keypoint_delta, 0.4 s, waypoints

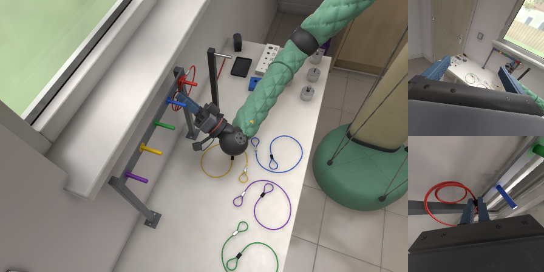R -124 619 503, -71 -54 45, -1 -63 -78, 10. L 543 451 61, -99 7 -14, -15 -13 98, 110. Camera 935, -8 86 51, 100 9 0

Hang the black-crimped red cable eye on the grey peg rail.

R506492497490509494489521511 L500500500500500500500500500
